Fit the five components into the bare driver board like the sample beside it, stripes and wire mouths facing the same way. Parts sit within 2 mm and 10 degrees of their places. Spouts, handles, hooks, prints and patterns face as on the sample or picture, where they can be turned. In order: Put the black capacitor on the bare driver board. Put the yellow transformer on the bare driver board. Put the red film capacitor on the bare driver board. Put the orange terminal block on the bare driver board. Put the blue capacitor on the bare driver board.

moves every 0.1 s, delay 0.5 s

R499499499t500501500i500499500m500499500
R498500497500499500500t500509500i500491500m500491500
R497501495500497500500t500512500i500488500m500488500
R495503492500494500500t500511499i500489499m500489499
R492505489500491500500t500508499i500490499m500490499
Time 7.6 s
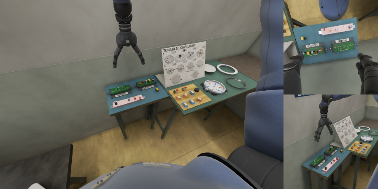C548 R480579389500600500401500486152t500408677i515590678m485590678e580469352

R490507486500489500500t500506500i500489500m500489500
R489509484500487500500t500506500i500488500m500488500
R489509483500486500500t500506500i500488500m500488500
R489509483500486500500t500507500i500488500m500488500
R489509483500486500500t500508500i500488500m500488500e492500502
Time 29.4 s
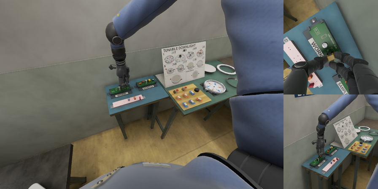C548 R467624387500600504514497599007t500482676i515518678m485505676e554475359

R499499498
hold
hold
R499499501498501500500
R499500502497502499500
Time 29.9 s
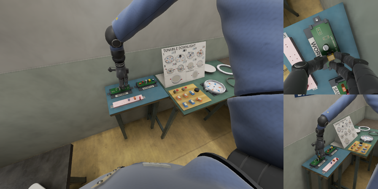C548 R466626387499600504508496600007t500482676i515518678m485505676e553476359

R499501501
R499501499
R499502499500500500500
R500502499
R500502499500499500500
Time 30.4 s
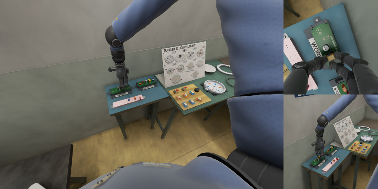C548 R466626387500600501510499600007t500482676i515518678m485505676e553477360

R499502499500498500500
hold
hold
hold
Rt500503499i500495498
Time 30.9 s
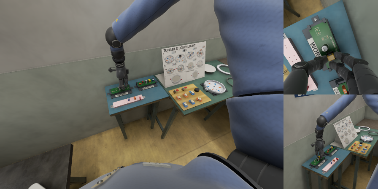C548 R466628387500600501510499600007t500482676i515518678m485505676e553478360

Rt500500499i500499500m500499500
R500498499t500498500i500501500m500502500
Rt500497500i500503500m500503500
Rt500496500i500504500m500505500
R499499499t500494500i500506500m500512501
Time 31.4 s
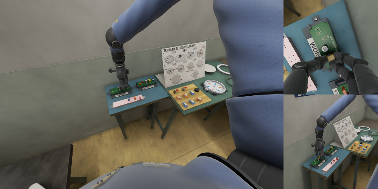C548 R466628387500600501508499600007t500482676i515518678m485505676e552478361

Rt500497500i500503499m500514501
Rm500512501
Rm500507501
Rm500504501
hold
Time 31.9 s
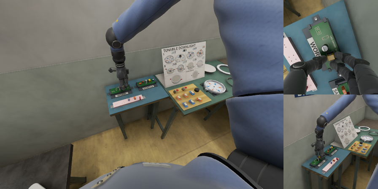C548 R466628387500600501508499600017t500476676i515522679m485511676e553478361

R499498499
R499493499
R499484499
R503479495
R509479490
R520486483t500502500i500499500m500499500
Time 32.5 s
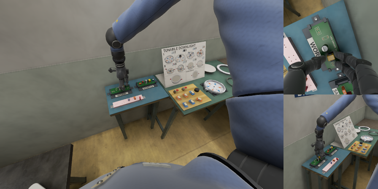C548 R466628387500600501508499600026t500475676i515524678m485523678e553478361

R531493475500501500500t500505498i500497499m500497499e529490492
R539498469500502500500t500500501i500499500m500500501
R542499465t500499501m500501501
R542500465499501499500t500498501i500501501
R541503466499501499500
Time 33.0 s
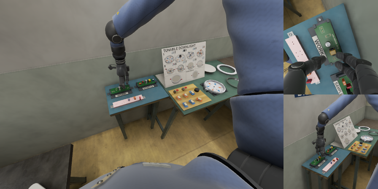C548 R470620384500600501508499600025t500475676i515523678m485523678e559472357

R534507471e529501494
R525511479499501499500e522509501
R514512487e517518509
R505510494e513521513
R501505498500500500500e508515509
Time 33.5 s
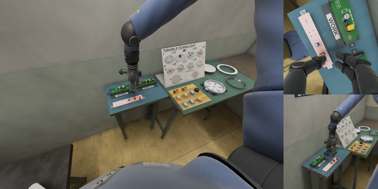C548 R491620367500600501511499599024t500476677i515523678m485523679e579469352

R499501499e504508505
hold
hold
hold
R499501499500502500500
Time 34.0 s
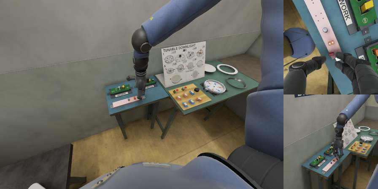C548 R499626361500600500512500599025t500476677i515523678m485523679e587475354

R499502499500505500500
R499505499500509500500
R499507499500511500500
R499508499501509500500
R499506499501505500500t500505500i500495500m500495500
